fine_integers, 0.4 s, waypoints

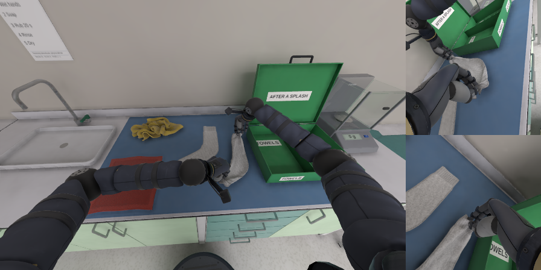R 664 -255 975, -18 1 -98, 98 -6 -18, 0, tips 17 45 122, 22 58 126, 4 54 124, -12 51 122, -28 53 109. L 406 -110 974, 9 -10 -99, -62 77 -14, 0, tips 16 -44 121, 20 -58 125, 4 -55 124, -12 -54 122, -28 -56 109. Base. Head -6 43. Camera 133 -8 1477, 73 -7 -68, -10 -100 0
66434,-25534,97452,-21869,-20615,1820,0,1682,4493,12175,2164,5766,12575,386,5380,12395,-1218,5098,12184,-2790,5285,10916,40561,-10954,97442,-10324,29094,-1980,0,1635,-4422,12120,2044,-5836,12484,424,-5543,12352,-1216,-5403,12170,-2769,-5598,10938,0,0,0,-993,7499

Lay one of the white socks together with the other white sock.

72257,-21007,103503,-23481,-20629,324,32,1746,5738,11630,2050,4554,12136,415,5063,12236,-1219,5089,12184,-2781,5281,10916,47128,-5181,103565,-8881,29502,-2384,20,1747,-5573,11618,2005,-4793,12080,434,-5362,12270,-1217,-5428,12169,-2754,-5667,10938,0,0,3,-995,7499
